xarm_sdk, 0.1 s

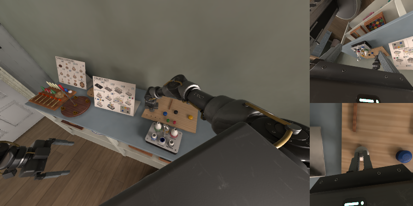R 650 -271 45, 30 -16 -94, -49 -87 -1, 12. L 389 249 319, -7 -57 -82, 99 -13 0, 110. Base. Camera 119 -34 814, 58 -29 -76, -45 -89 0
right.set_servo_cartesian([649.6, -271.3, 45.0, -179.7, -20.1, -29.4])
right.set_gripper_position(92)
left.set_servo_cartesian([389.0, 249.4, 319.3, 179.8, 35.1, 82.4])
left.set_gripper_position(850)
base.move(0.0, 0.0, 0.0)

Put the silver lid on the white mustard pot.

right.set_servo_cartesian([649.7, -271.2, 51.8, -179.7, -20.2, -29.4])
right.set_gripper_position(0)
left.set_servo_cartesian([388.8, 249.3, 319.3, 179.8, 35.2, 82.3])
base.move(-0.1, 0.0, 0.0)
